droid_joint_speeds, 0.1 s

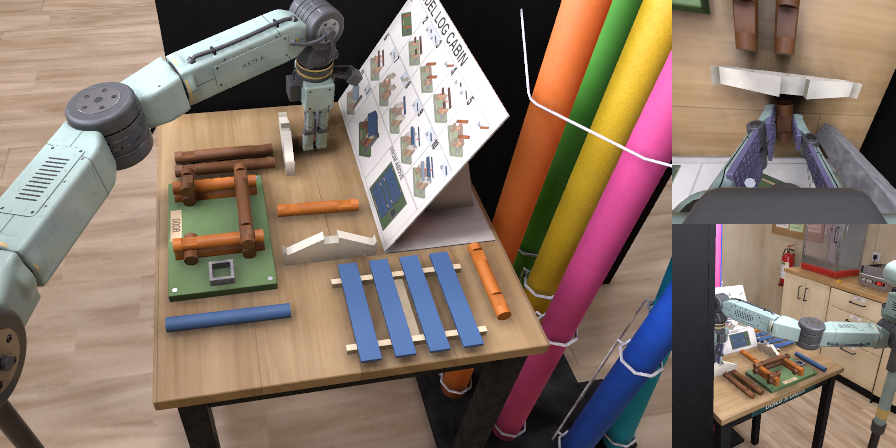R joints -78 92 82 49 -82 -96 -161, 624 570 31, -1 7 -100, -18 98 7, 20. Torso joints 620. Base. Camera 569 -360 773, 8 68 -73, 100 -8 3

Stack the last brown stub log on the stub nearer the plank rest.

[0.02, 0.25, -0.20, -0.03, -0.07, -0.28, 0.26, 1.00, 0.001, 0.000, 0.000, 0.00]
